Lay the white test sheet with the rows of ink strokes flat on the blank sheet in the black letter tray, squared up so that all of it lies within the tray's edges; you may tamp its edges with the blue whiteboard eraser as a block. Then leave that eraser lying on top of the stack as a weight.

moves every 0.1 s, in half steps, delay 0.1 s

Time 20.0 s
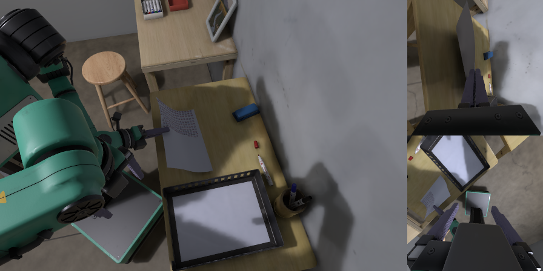C561 R459616279500600500445500416080e402552235 L469681355570553548555417510002e383629380

L572422500503520518500
L568428498503526522500e543508519
L564436498503528524500e553510519
L562440498503528524500e560514514
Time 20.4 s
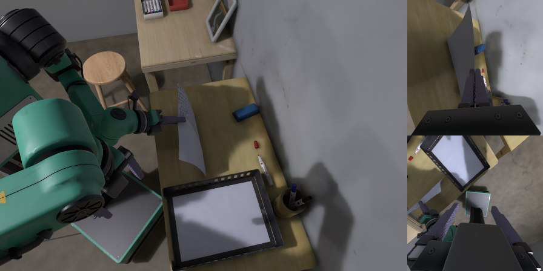C561 R459616279500600500445500416080e402552235 L484666355568563537568427499002e391631384

L560442496503528524500
L558442494503530526500
L556442492503530524500
L550448485501532522500
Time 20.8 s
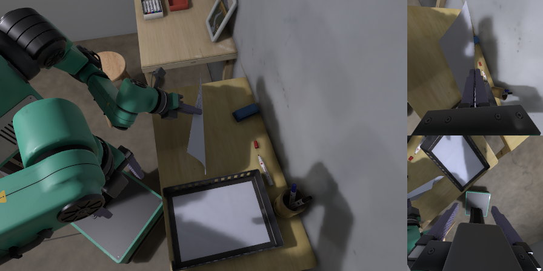C561 R459616279500600500445500416080e402552235 L497654355563574524578440482002e407634385

L543456473501534518500
L535466455498536512500
L524476439496538504500
L514486428496538498500
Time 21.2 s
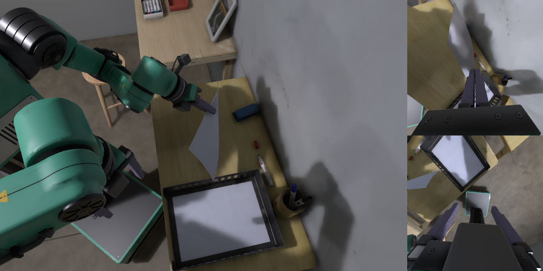C561 R459616279500600500445500416080e402552235 L506647346559580507576447462002e421633384

L506494420494538494500
L504498416492538494500
L504498416492538494500
L504500416492538494500
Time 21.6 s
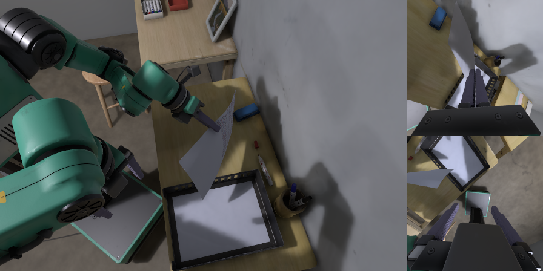C561 R459616279500600500445500416080e402552235 L508646329561578488562443446002e426633383

L504500416492538494500
L502498416492538494500
L502498416492538494500
L502498418492538492500e524500485
